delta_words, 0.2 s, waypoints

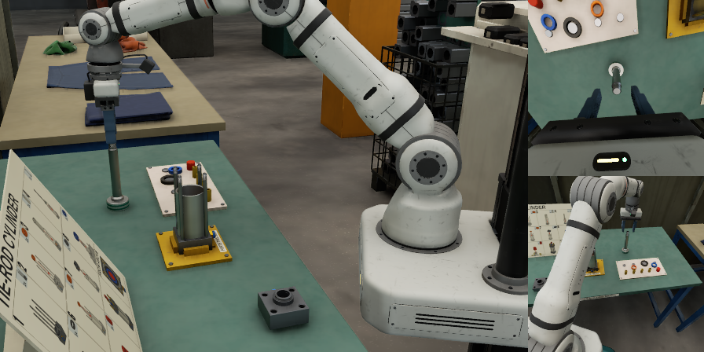R -323 398 1175, 0 100 -1, 22 -1 -98, 52. Base. Camera 573, 0 39 92, 100 -1 0

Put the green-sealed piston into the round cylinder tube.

R right 1 down 19 away 1 tipaway 0 close 16 B501500500
